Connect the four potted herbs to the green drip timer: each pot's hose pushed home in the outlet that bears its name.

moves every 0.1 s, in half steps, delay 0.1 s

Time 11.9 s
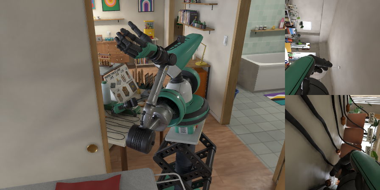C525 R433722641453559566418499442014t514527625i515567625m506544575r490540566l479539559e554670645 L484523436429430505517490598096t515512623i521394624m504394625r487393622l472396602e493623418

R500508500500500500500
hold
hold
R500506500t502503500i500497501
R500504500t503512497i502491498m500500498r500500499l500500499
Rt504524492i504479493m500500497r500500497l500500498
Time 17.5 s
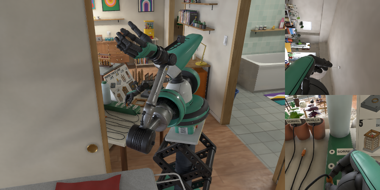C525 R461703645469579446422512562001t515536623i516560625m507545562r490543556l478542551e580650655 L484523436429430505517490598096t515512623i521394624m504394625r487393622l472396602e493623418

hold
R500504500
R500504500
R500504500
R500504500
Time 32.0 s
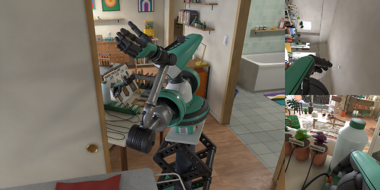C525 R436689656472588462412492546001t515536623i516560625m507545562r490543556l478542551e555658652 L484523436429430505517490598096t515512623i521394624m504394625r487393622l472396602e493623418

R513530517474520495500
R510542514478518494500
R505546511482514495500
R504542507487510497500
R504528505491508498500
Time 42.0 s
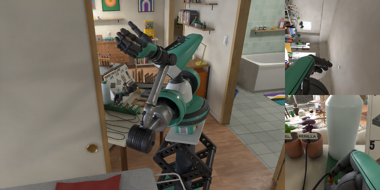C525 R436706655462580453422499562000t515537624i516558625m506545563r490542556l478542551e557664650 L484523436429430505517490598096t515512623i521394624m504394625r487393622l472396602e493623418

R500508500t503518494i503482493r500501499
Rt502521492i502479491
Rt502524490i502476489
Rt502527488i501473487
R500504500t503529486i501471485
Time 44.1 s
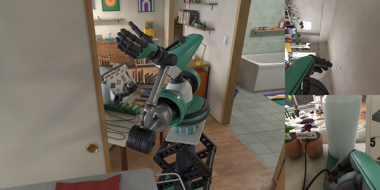C525 R435708655461578451422500562000t521538623i517558625m506545562r490543556l478542551e556666649 L484524435429430505517490598096t515512623i521394624m504394625r487393622l472396602e493623418

R508528500502500506500
R510528499503500510500
R511528501503500510500
R511530501502500506500
R507530502
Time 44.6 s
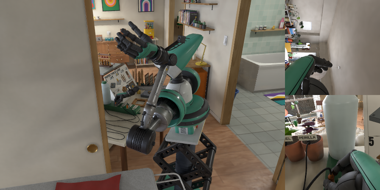C525 R436709655453574452422491562000t522541622i517558625m506545562r490543556l478542551e560667648 L484524435429430505517490598096t515512623i521394624m504394625r487393622l472396602e493623418

R508526506t497522490i505471486
Rt496521490i504473486
hold
hold
R503510503
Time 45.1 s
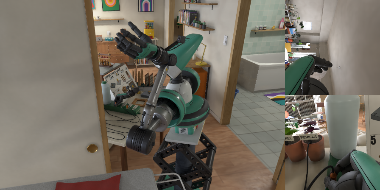C525 R435710654452574452422490562000t523545621i518555624m506545562r490543556l478542551e560668648 L484524435429430505517490598096t515512623i521394624m504394625r487393622l472396602e493623418

R498502499t497515493i502480491
R498500501t499505498i500494498
Rt500497500i499502500m500500501r500500501
R501498504500500500500t500497500i499503500
Rt500497500i500504500
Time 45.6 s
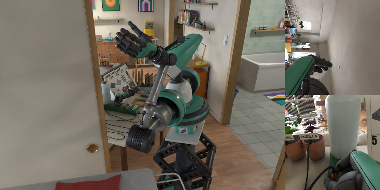C525 R435710654454574452422492562000t523543621i517555624m506545563r490543556l478542551e560668648 L484523436429430505517490598096t515512623i521394624m504394625r487393622l472396602e493623418

R501500502t499497500i500503500
Rt497492501i499507500m500500502r500499501l500499501
Rt494485502i498508501m500499505r500499502l501497503
Rt493486502i498507501m500499507r500497504l501498505
Rt496492502i499504501m500500504r500499506
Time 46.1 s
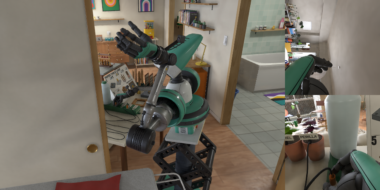C525 R435709654454574452422492562008t519531623i516565625m506544567r490542558l479539553e559668648 L484523436429430505517490598096t515512623i521394624m504394625r487393622l472396602e493623418

Rt495494501i499502500m500501504l500500502
R502504499t495494501m500500502r500500504l500500502
Rt495494501m500500502
R502502501501500496500t495494501m500500502r500500502l500500502
R503498503500500494500t494493501l500500502
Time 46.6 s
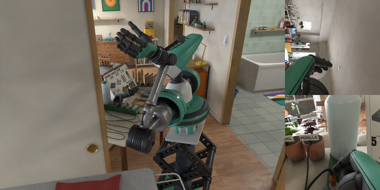C525 R435709654454574452422492562014t517527624i515568625m506544572r490540565l479539557e559668648 L484523436429430505517490598096t515512623i521394624m504394625r487393622l472396602e493623418

R504492505501500489500t494494501m500500502
R504486507500500485500
R504486505501500487500t498499500m500499501
R502488506502500491500t502503500
Rt503504499
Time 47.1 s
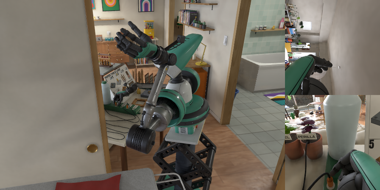C525 R436706655461579452422499563019t512522625i515568625m507544574r490541566l478539559e558665649 L483523436429430505517490598096t515512623i521394624m504394625r487393622l472396602e493623418

R500498500
hold
Rt501500500
hold
R502500499501500502500
hold
R502498499503500503500
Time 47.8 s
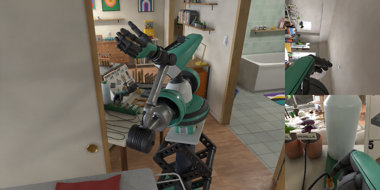C525 R436706656462579453422499562016t515525624i515568625m507543574r490541566l478539559e558665649 L484523436429430505517490598096t515512623i521394624m504394625r487393622l472396602e493623418

R501498498
R501500498t500504500i500496500
hold
Rt500504500i500496500
Rt500503500i500496500
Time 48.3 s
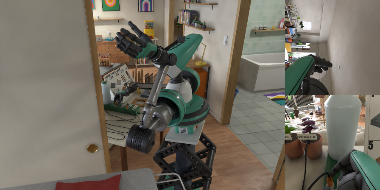C525 R436706655461580454422497562011t515528624i515565625m507543574r490541566l478539559e558665649 L484523436429430505517490598096t515512623i521394624m504394625r487393622l472396602e493623418

Rt500503500i501496500
Rt500503500i501496500
Rt500503500i501496500
Rt500503500i500495500
Rt500503500i500501500
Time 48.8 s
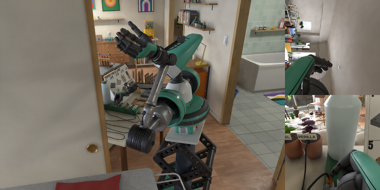C525 R436706655461580454422497562004t515533624i516560626m507543574r490541566l478539559e558665649 L484523436429430505517490598096t515512623i521394624m504394625r487393622l472396602e493623418

Rt500499500i500499499
Rt500504499i501493498
Rt501510497i502487496m500500497r500500497l501501498
Rt501514496i502484495
Rm500500497r500500497l501501497
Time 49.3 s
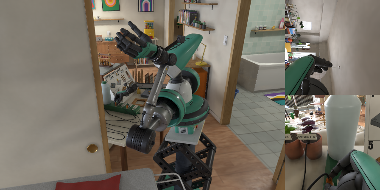C525 R436706655461579454422497562002t515534624i516558625m507543572r490541564l479540558e558665649 L483523436429430505517490598096t515512623i521394624m504394625r487393622l472396602e493623418

Rm500500497r500500497
Rm500500497l500500498
Rm500500497r499500497l500500498
Rm500500497l500500498
Rm500500497r500501497l500501498
hold
Rm500500497r500501498l500501498
Rt502520492i504478491m500501498r499501499
R500502500498500499500t504528488i506471486r499501499
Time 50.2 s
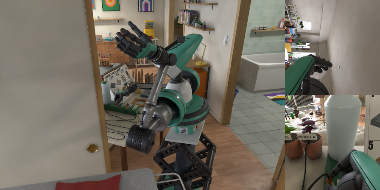C525 R436706655461579454422497562001t515535624i516558626m507544565r490542558l478541552e558665649 L483523436429430505517490598096t515512623i521394624m504394625r487393622l472396602e493623418

R500504500497500497500t504528487i506471485m500501499r500501499
R500504500t503529487i505470485l500500499
R502506499i506470485r500501499
R502508499499500498500
hold
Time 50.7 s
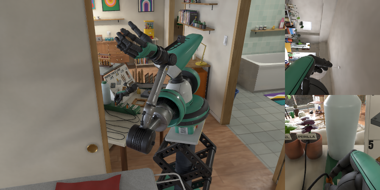C525 R436706655461579453422499563001t515535624i516558625m507545563r490543556l478542551e558665649 L484523436429430505517490598096t515512623i521394624m504394625r487393622l472396602e493623418

hold
R500510500498498499500
R501512502494498500500
R502516501494500500500
R502520501496500501500
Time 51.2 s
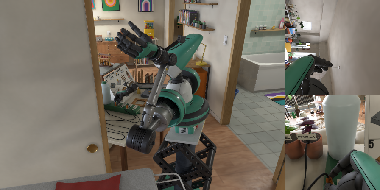C525 R436706656461578450422500562001t515535624i516558625m507545563r490543556l478542551e557665649 L484524435429430505517490598096t515512623i521394624m504394625r487393622l472396602e493623418

R502522501
R504526499
R504528499501500498500
R502530499501500498500
R501526498
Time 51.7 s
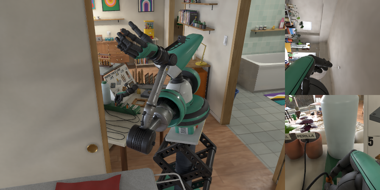C525 R436708656460577450422499562001t517536624i516558625m507545563r490543556l478542551e558666649 L484524435429430505517490598096t515512623i521394624m504394625r487393622l472396602e493623418

R503528497501500498500
hold
R504528499
R504528499499500496500
hold
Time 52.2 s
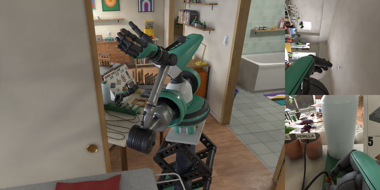C525 R436708656458576451422498562001t517536624i516558625m507545563r490543556l478542551e558667649 L484524435429430505517490598096t515512623i521394624m504394625r487393622l472396602e493623418

R503526497
R503516497
R504506499
R502500499
R502494499
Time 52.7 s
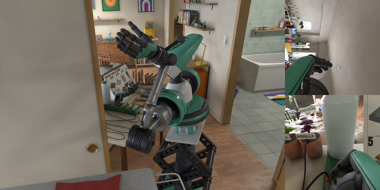C525 R436708656459577450422499562001t516536624i516558626m507545563r490543556l478542551e558666649 L483524436429430505517490598096t515512623i521394624m504394625r487393622l472396602e493623418

R504494499
R502494499
hold
hold
R502500499t505528487
R502502499t503521491i504476489
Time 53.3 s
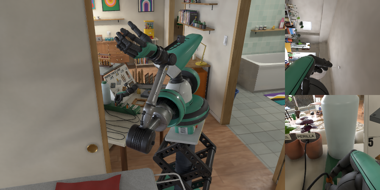C525 R436707656460577450422500562001t515536624i516558626m507545563r490543556l478542551e558666649 L483523436429430505517490598096t515512623i521394624m504394625r487393622l472396602e493623418

Rt501508498i501492498
R502502499t499500500i499500500
Rt499499500i499501500
Rt499498499i499501499
Rt500498499i500501499
Rt500494500i500505499m500500502r500499501l500499501
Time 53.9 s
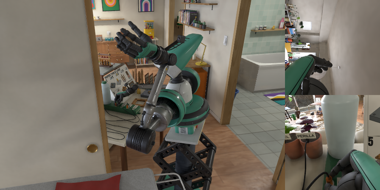C525 R437708655460577450422499562004t515534624i516561626m507545563r490543556l478542551e559666649 L484523436429430505517490598096t515512623i521394624m504394625r487393622l472396602e493623418

Rt500491501i500510499m500501504r500499502
Ri499508500m500499507r500498506l501498505
Ri499503500m499500506r500499504l501499504
R501498502m499499505r500499507
R503494503m500499504l500500502
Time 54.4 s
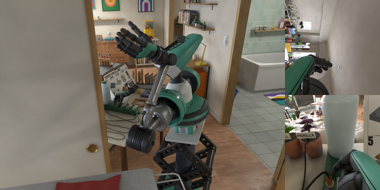C525 R437708655460577450422500562017t515525624i515571625m507544570r490541561l478539555e559666649 L484523436429430505517490598096t515512623i521394624m504394625r487393622l472396602e493623418

R506488507m500499503r500499503
R509480510502498501500r500500501l500500502
R511472511504496501500r500500501
R510466506511492501500l501500502
R503464497518488505500
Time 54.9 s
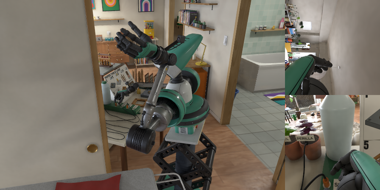C525 R438704658460578451421498561017t515525624i515570625m506543574r490540566l478540558e560664650 L484523436429430505517490598096t515512623i521394624m504394625r487393622l472396602e493623418

R496466487522482506500
R492468477527478507500l500500501e498484507
R490470472529478508500
R490472470529478508500
R490476470529476507500
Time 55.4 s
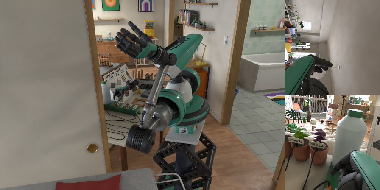C525 R437695654462585463413481545017t515525624i515570625m506543574r490540566l479539559e561661652 L484523436429430505517490598096t515512623i521394624m504394625r487393622l472396602e493623418

R487478468529476507500
R487484466529478508500
R487492462529478508500
R487498460529478508500
R484504459529478508500
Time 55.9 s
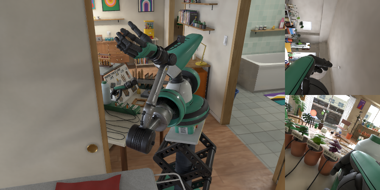C525 R434691646463591479408466518017t515525624i515570625m506543574r490540566l479539560e559660652 L483523436429430505517490598096t515512623i521394624m504394625r487393622l472396602e493623418

R484506459529476508500
R484508459529476507500
R484508459529478508500
R484508459529478508500
R486508458529478508500
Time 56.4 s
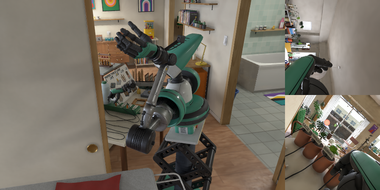C525 R430692635459591497410459487017t515525624i515570625m506543574r490540566l479539560e555662650 L483523436429430505517490598096t515512623i521394624m504394625r487393622l472396602e493623418

R486508458529478508500
R486508458529478507500
R485508461531478506500
R484508459531476508500
R487508460529476508500
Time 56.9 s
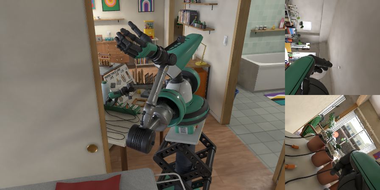C525 R425694624452587513419461457017t515525624i515570625m506543574r490540566l479539560e550663648 L484523436429430505517490598096t515512623i521394624m504394625r487393622l472396602e493623418

R487508460527478509500
R487510460529478508500
R487514462529478507500
R488516464529478507500
R489524468529478508500
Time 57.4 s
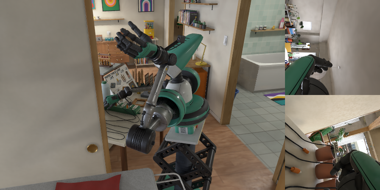C525 R421697614441577524434471431017t515525624i515570625m506543574r490540566l479539560e544664646 L484523436429430505517490598096t515512623i521394624m504394625r487393622l472396602e493623418

R490530470529476508500
R491532474529476507500
R491534475529478507500
R494532477527480507500
R495526481522484506500
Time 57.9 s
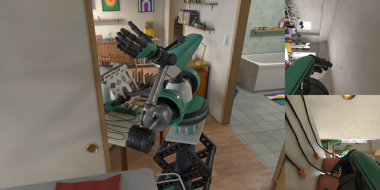C525 R418705606430565530452489413017t515525624i515570625m506543574r490540566l479539560e539664644 L484523436429430505517490598096t515512623i521394624m504394625r487393622l472396602e493623418

R496518487514488505500
R498512492509492502500
R499504496504496501500
hold
hold
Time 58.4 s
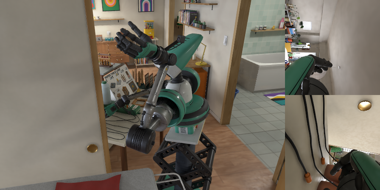C525 R416709603425559531461500408017t515525624i515570625m506543574r490540566l479539560e536663643 L484523436429430505517490598096t515512623i521394624m504394625r487393622l472396602e493623418

R500510500t500501500i500499500
R501522502t501508498i501492498m500500499r500500499l500500499
R500532500t500501500i500498500m500500501r500500499l501500500
R500536500t501506499i501495499m500501500
R502536499t501514496i502486496m500500498r500500497l500500498
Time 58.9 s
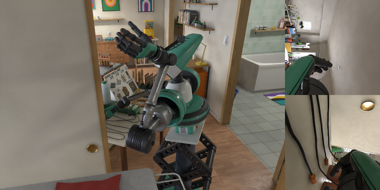C525 R416713603425559531461500408010t515529623i515566624m506543573r490540566l479539559e536665642 L484523436429430505517490598096t515512623i521394624m504394625r487393622l472396602e493623418

R500532500t500501500i500499500m500500501r500500501l500499500
R500522500t499493502i499506502l500500501
R500516500r500500502
R500514500t500493502i499504501
R500508500t500498500
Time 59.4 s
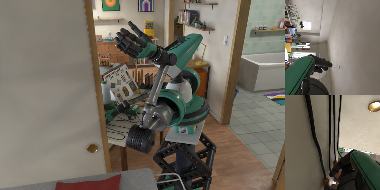C525 R417721603425559531462500408011t515528624i516566625m506543575r490540566l479539560e536667640 L484523436429430505517490598096t515512623i521394624m504394625r487393622l472396602e493623418

R500504500
hold
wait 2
Rt501501500i500499500
R500502500t501510498i501490498m500500498r500500498l500500499
Rt502515496i502486496m500500497r500500497l500500497
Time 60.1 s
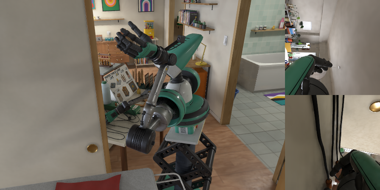C525 R416722603425559531462500408014t514526624i515567625m506543575r490540566l479539560e535668639 L484523436429430505517490598096t515512623i521394624m504394625r487393622l472396602e493623418

Rt502514496i502488496m500500497r500500497l501500497
Rt502512497i502489496m500500497r500500497
R502500501t501513496i502486495m500500497r500500497l501501498
R503496503498502499500t502516495i503483494m500500497r500500497l500500498
R504486505496504499500t503519493i504481492m500500497r500500497l500500498
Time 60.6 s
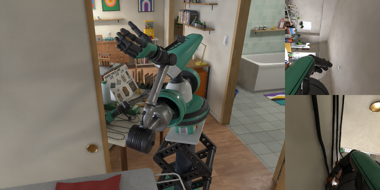C525 R417722603425559531462500408001t515535623i516559624m507544570r490540562l479540556e535668639 L484523436429430505517490598096t515512623i521394624m504394625r487393622l472396602e493623418

R508472506493506498500t502512496i502489496m500500497r500500497l500500498
R512460507489510497500t501507498i499493498m500500497l500501498
R518452512482514497500m500500497r500501498l500501498
R523450516478516496500m500500497l500501498
R526452520476520494500t502511497i502489496m500501498r500501499
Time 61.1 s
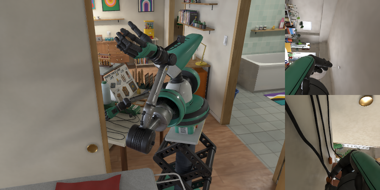C525 R419714605429563531454492411002t515535623i516559624m507544565r490540558l479541553e540668642 L483523436429430505517490598096t515512623i521394624m504394625r487393622l472396602e493623418

R529456521473522493500t502513496i502488496r499501499l500501499
R529458523473522491500t502516495i502485495m500501499
R532458524471522492500t502513496i502487496r500501499
R532460524471522493500t502515495i503485494r500502499
R532460524473524493500t502512496i502488495
